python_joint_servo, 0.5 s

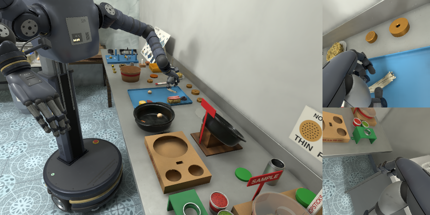R joints -14 147 -26 120 46 2 93, 455 -423 264, 0 0 -100, 100 0 0, 96, tips 15 -12 123, 21 106 124, 4 106 125, -13 107 122, -28 104 102. L joints 41 67 -71 110 31 -90 124, 435 428 32, 1 -1 -100, -27 -96 0, 18, tips 17 -24 106, 17 -70 108, 7 -44 74, -10 -40 66, -21 -39 59. Torso joints 718. Base. Camera 898 -672 582, -37 77 -51, 88 48 8
right.servo_j([-0.240, 2.558, -0.451, 2.103, 0.805, 0.034, 1.616])
right.gripper.move(0.096)
right.move_thumb(0.015, -0.012, 0.123)
right.move_index(0.021, 0.106, 0.124)
right.move_middle(0.004, 0.106, 0.125)
right.move_ring(-0.013, 0.107, 0.122)
right.move_little(-0.028, 0.104, 0.102)
left.servo_j([0.711, 1.177, -1.234, 1.924, 0.546, -1.579, 2.156])
left.gripper.move(0.018)
left.move_thumb(0.017, -0.024, 0.106)
left.move_index(0.017, -0.070, 0.108)
left.move_middle(0.007, -0.044, 0.074)
left.move_ring(-0.010, -0.040, 0.066)
left.move_little(-0.021, -0.039, 0.059)
torso.move(0.718)
base.move(0.000, 0.000, 0.000)

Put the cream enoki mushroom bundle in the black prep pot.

left.servo_j([0.704, 1.173, -1.233, 1.913, 0.549, -1.587, 2.174])
left.move_ring(-0.010, -0.040, 0.065)
